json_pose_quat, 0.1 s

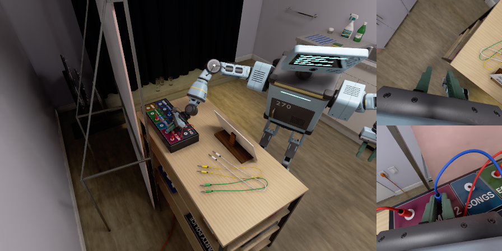R 588 -629 91, 61 -49 -62, -61 -79 2, 13. L 445 375 355, 26 0 -97, 0 -100 0, 33. Base. Camera 1395 110 1086, -61 -43 -66, -58 82 0
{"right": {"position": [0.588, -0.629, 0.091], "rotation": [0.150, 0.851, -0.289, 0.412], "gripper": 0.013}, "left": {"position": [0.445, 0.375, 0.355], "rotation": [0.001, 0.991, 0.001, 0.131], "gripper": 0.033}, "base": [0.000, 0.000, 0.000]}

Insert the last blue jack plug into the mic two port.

{"right": {"position": [0.589, -0.627, 0.079], "rotation": [0.142, 0.860, -0.286, 0.399], "gripper": 0.000}, "left": {"position": [0.449, 0.373, 0.355], "rotation": [0.000, 0.992, 0.001, 0.129]}}
